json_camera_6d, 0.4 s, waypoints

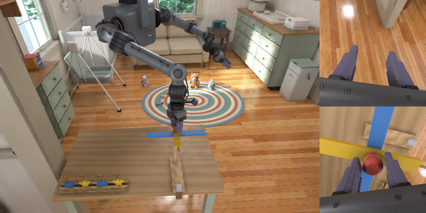R 82 102 1010, 2 81 58, 44 51 -73, 43. L 508 -303 1497, 76 63 18, -29 57 -77, 52. Base. Camera 937, -3 -81 -58
{"right": {"position": [0.082, 0.102, 1.010], "rotation": [0.896, -0.276, 0.348, 0.444, 0.514, -0.735], "gripper": 0.043}, "left": {"position": [0.508, -0.303, 1.497], "rotation": [0.585, -0.534, -0.610, -0.288, 0.566, -0.772], "gripper": 0.052}, "base": [0.000, 0.000, 0.000]}

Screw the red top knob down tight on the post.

{"right": {"position": [0.082, 0.101, 1.011], "rotation": [0.505, -0.511, 0.695, 0.863, 0.277, -0.423], "gripper": 0.024}, "left": {"position": [0.508, -0.303, 1.498], "rotation": [0.585, -0.534, -0.610, -0.288, 0.567, -0.772], "gripper": 0.052}, "base": [0.000, 0.000, 0.000]}
